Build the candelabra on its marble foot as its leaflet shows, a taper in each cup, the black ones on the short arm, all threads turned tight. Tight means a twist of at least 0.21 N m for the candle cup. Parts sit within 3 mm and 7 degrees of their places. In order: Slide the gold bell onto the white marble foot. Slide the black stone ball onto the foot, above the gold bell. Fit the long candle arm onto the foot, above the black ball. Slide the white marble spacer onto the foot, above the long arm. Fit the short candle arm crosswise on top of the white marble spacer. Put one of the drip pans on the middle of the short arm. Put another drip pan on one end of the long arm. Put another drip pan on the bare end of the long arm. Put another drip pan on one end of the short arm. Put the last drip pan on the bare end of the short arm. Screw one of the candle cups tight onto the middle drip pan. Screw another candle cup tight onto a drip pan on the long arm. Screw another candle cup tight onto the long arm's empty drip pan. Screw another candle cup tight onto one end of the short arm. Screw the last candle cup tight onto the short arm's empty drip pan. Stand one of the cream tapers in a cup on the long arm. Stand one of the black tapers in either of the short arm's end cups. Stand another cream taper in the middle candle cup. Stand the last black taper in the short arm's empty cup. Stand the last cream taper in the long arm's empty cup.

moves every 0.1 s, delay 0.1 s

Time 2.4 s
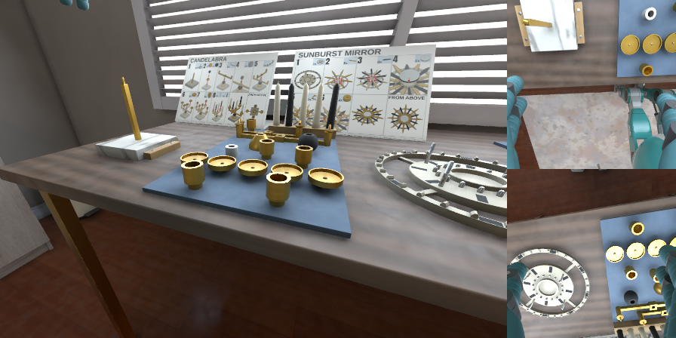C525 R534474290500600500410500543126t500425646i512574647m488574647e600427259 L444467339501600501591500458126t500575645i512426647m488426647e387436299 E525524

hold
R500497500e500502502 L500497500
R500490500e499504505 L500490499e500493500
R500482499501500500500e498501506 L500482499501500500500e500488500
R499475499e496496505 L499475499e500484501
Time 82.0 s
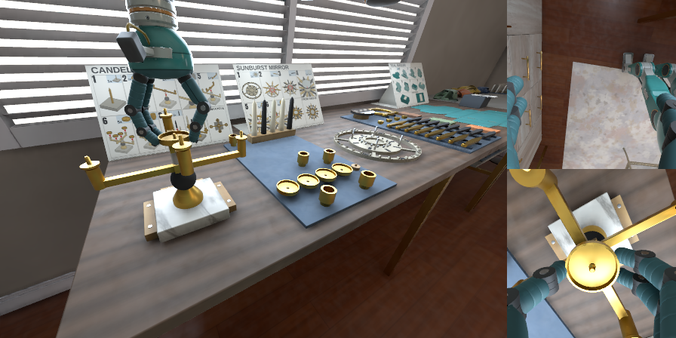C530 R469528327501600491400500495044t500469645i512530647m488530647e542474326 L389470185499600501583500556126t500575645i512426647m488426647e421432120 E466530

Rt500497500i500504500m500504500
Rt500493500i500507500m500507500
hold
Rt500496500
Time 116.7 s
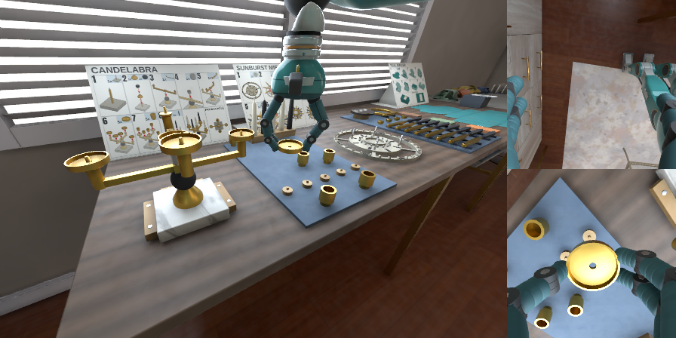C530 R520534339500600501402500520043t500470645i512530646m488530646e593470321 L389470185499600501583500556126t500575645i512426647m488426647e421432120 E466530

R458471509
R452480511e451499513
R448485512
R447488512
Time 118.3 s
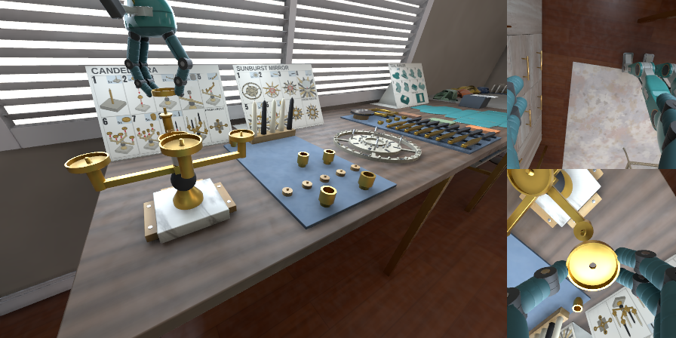C530 R458513353500600500402500522043t500470645i512530646m488530646e523464319 L389471185499600501583500556126t500575645i512426647m488426647e421433120 E466530

R501501494499500501500
R501503488
R502504487498500501500
R502504488498500501500
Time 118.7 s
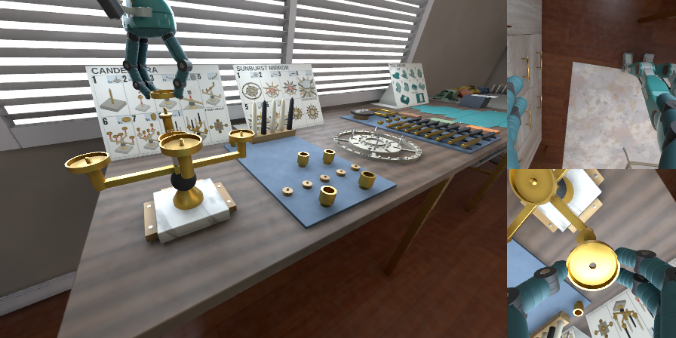C530 R458514350499600500402499522043t500470645i512530646m488530646e525465321 L389471185499600501583500556126t500575645i512426647m488426647e421433120 E466530

R502504491
R501504494499500501500
R500506497
R500508499
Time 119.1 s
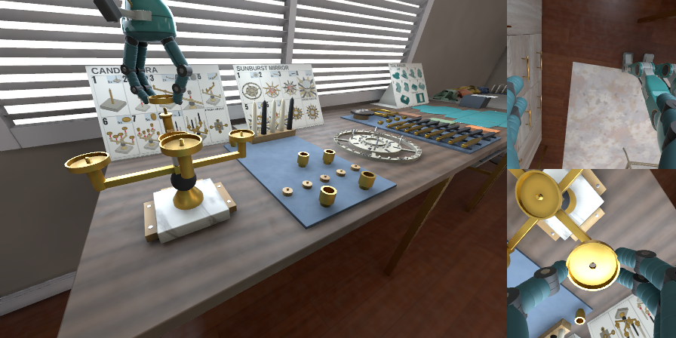C530 R458516347498600498403499522043t500470645i512530646m488530646e528467322 L389471185499600501583500556126t500575645i512426647m488426647e421433120 E466530

R500509500
R500509500e500501501
R500509500
R500509500
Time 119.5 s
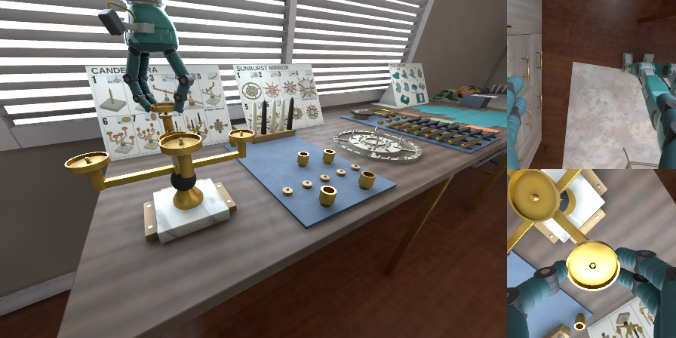C530 R458520347498600497403499522043t500470645i512530646m488530646e529469322 L389471185499600501583500556126t500575645i512426647m488426647e421433120 E466530

hold
R500502500
hold
hold
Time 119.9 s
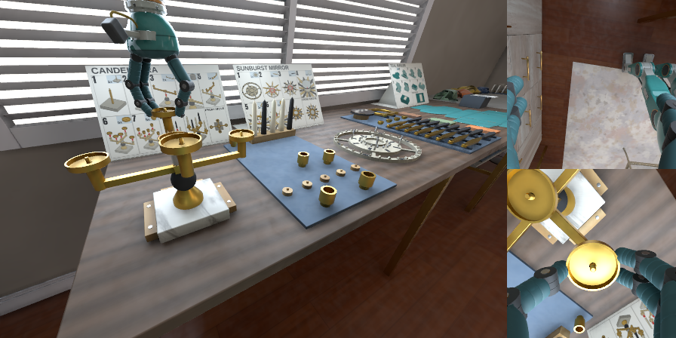C530 R458522347498600497402499522043t500470645i512530646m488530646e529470322 L389471185499600501583500556126t500575645i512426647m488426647e421433120 E466530

Rt500513497i500490498m500489498
Rt500502500i500498500m500498500
Rt500499500i500501500m500501500
Rt500498500i500502500m500502500
Rt500497500i500504500m500504500
Rt500494500i500506500m500506500
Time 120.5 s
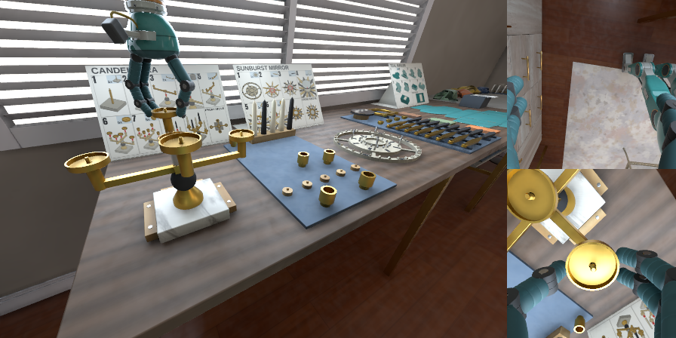C530 R458522347498600497403499522047t500468645i512532646m488532647e529470322 L389471185499600501583500556126t500575645i512426647m488426647e421433120 E466530

Rt500493500i500506500m500506500
Rt500495500i500504500
hold
hold
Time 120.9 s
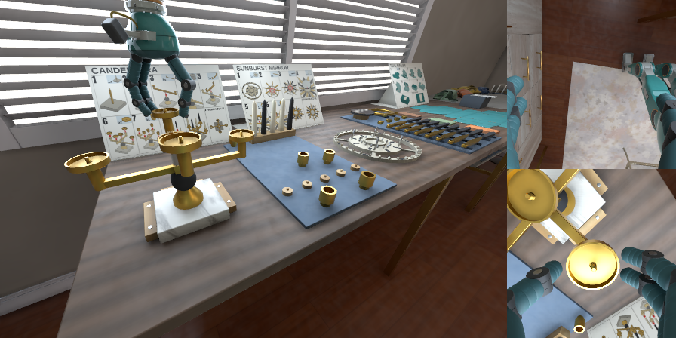C530 R458522347498600497403499522060t500461645i512538646m488538647e529470322 L389471185499600501583500556126t500575645i512426647m488426647e421433120 E466530

hold
R500498500
R500494500
R500489500
R504486497500499500500
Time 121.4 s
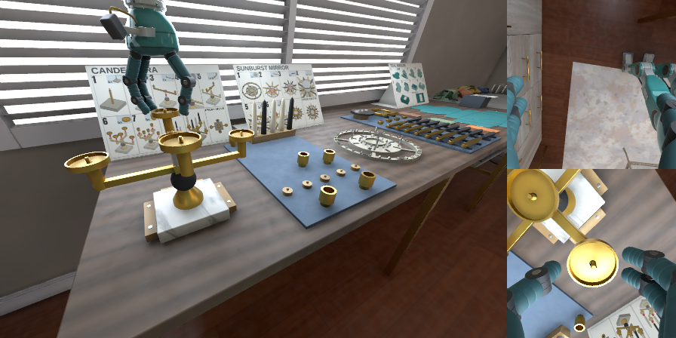C530 R459520347498600497402499522060t500461645i512538646m488538647e529469322 L389471185499600501583500556126t500575645i512426647m488426647e421433120 E466530

R514485488500496500500
R525488479500493499500
R534494472500491499500
R539501470500490500500
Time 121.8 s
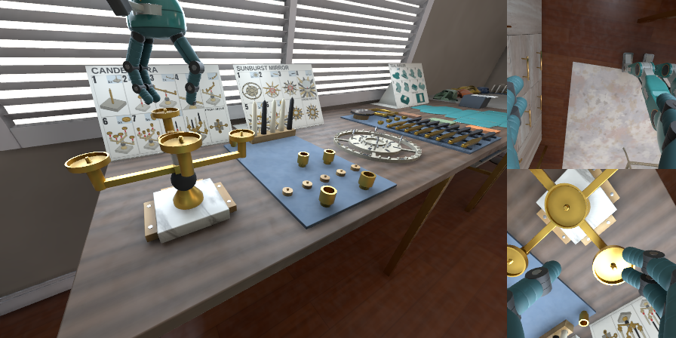C530 R466514340499600498401499515060t500461645i512538646m488538647e536467325 L389471185499600501583500556126t500575645i512426647m488426647e421433120 E466530

R543506471500490500500e546503508
R545511476500490499500
R546516483499490499500
R546521490499490500500
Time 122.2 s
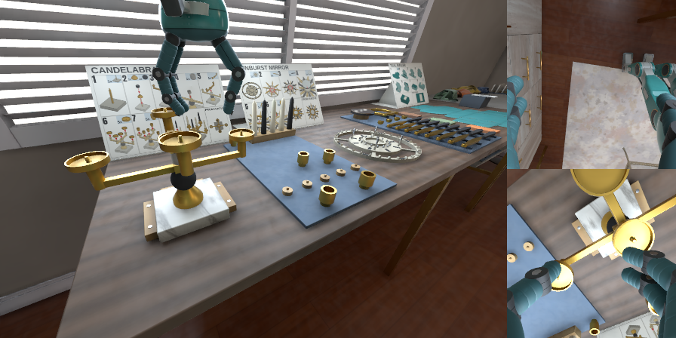C530 R485517329499600499400499500060t500461645i512538646m488538647e556469328 L389470185499600501583500556126t500575645i512426647m488426647e421433120 E466530

R545525496499490500500
R545527500500491499500
R544528502500491499500
R543529502500491500500
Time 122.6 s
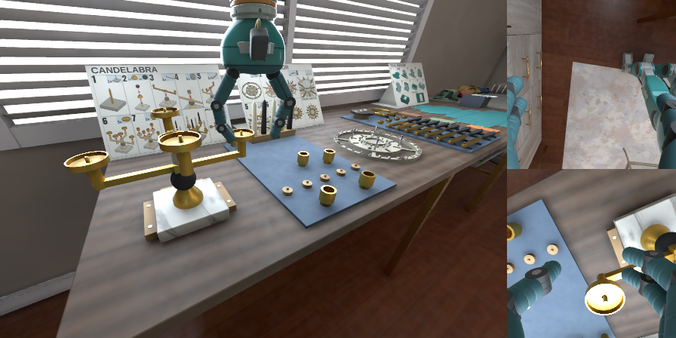C530 R504528327500600499401499485060t500461645i512538646m488538647e576472327 L389470185499600501583500556126t500575645i512426647m488426647e421433120 E466530

R544528502500491500500
R544528502500491499500
R544528502500491500500
R543528502501491500500
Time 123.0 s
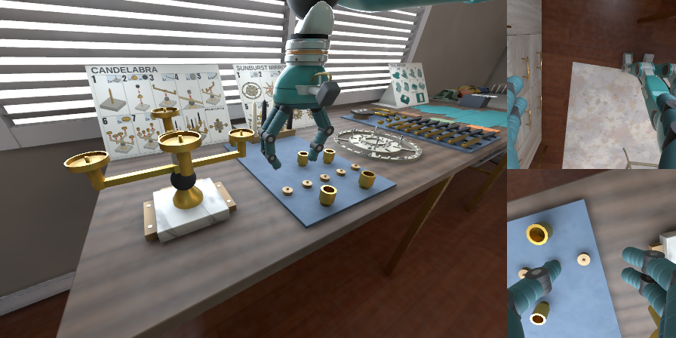C530 R523540328500600499404500472060t500461645i512538646m488538647e594472321 L389470185499600501583500556126t500575645i512426647m488426647e421433120 E466530

R541526502501491500500e528487483
R535522501500492500500
R525516501500495500500
R514510500500497500500
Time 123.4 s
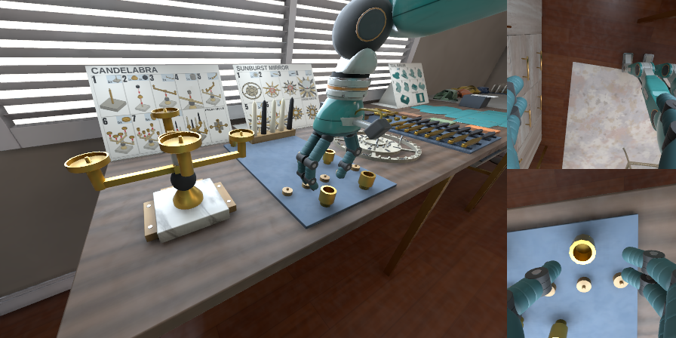C530 R540551329500600500408500460060t500461645i512538646m488538647e607467313 L389470185499600501583500556126t500575645i512426647m488426647e421433120 E466530

R506503501
hold
R500500500
hold
R499503500t500505500i500495500m500495500
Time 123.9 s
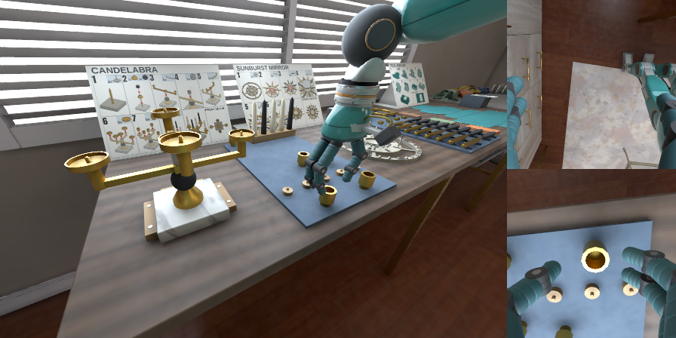C530 R543552329500600500409500458060t500461645i512538646m488538647e610466312 L389471185499600501583500556126t500575645i512426647m488426647e421433120 E466530

R498509501
R497515501500500499500t500505500i500495500m500495500
R498517501t500505500i500495500m500495500
R500514500t500505500i500495500m500495500
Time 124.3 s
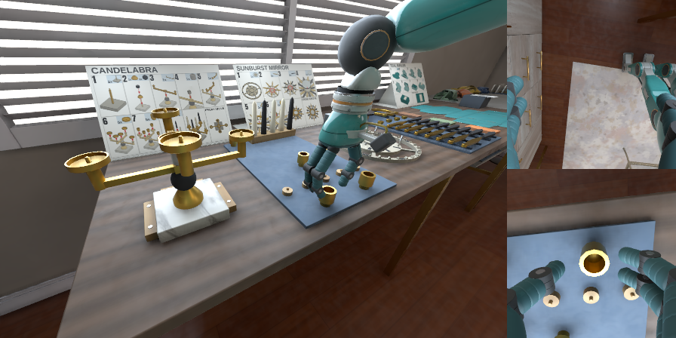C530 R542556329500600500409500458052t500465645i512534646m488534647e608469313 L389471185499600501583500556126t500575645i512426647m488426647e421433120 E466530

R500508500t500502500i500499500m500498500
Rt500508498i500494499m500493499
R500500500t500502500i500498500m500498500
Rt500510498i500492499m500492498
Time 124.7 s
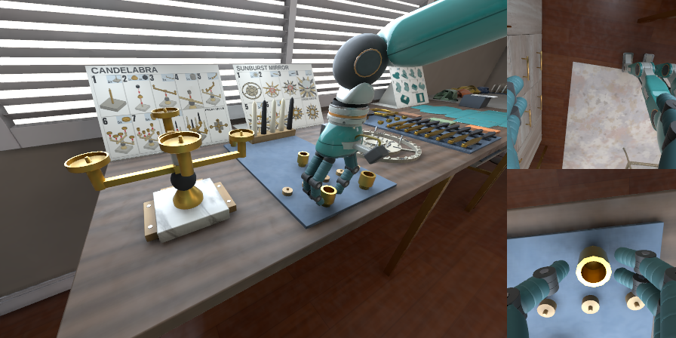C530 R542560329501600500409501458043t500470645i512530646m488530647e607472313 L389470185499600501583500556126t500575645i512426647m488426647e421433120 E466530

Rt500504501i500495500m500495500
Rt500510500i500489500m500489500
Rt500509501i500489501m500490501
Rt500501500i500499500m500499500
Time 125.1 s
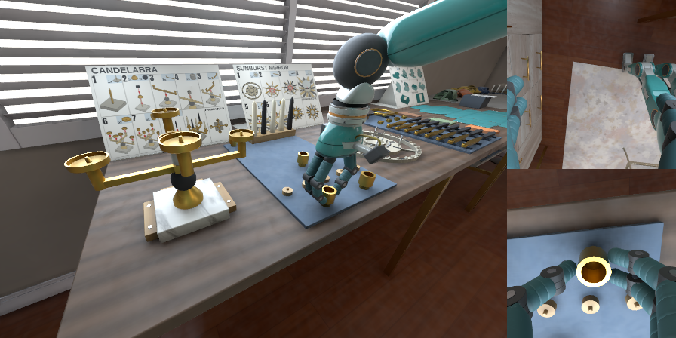C530 R542560329501600500409501458028t500478645i512523646m488522646e607472313 L389471185499600501583500556126t500575645i512426647m488426647e421433120 E466530

Rt500512494i500491496m500493496
Rt500524487i500482491m500484492
R500498500t500529485i500477490m500480491
R500490500t500526487
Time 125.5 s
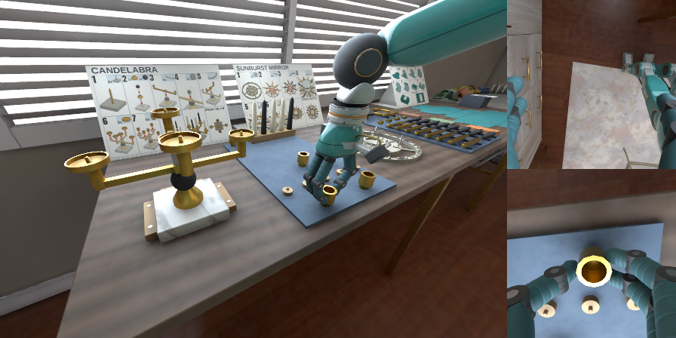C530 R542560329501600500409501458022t500481644i512522646m488519645e607472313 L389471185499600501583500556126t500575645i512426647m488426647e421433120 E466530

R500479500500497500500t500523490i500478492m500483494
R499466500500493500500t500518493i500482494m500487496
R492458500500490500500
R477459500500488500500
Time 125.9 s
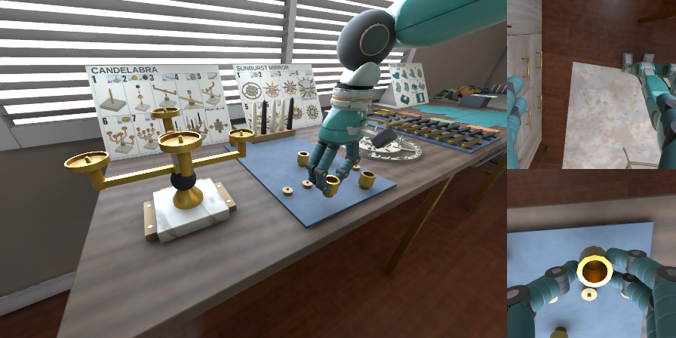C530 R542551329501600500411501454021t500481644i512522646m488518645e609467312 L389470185499600501583500556126t500575645i512426647m488426647e421433120 E466530

R463465499500488500500t500522490i500479492m500485494
R455470499500488500500
R452474499500488500500t500519492i500482494m500487496
R451476499500488500500
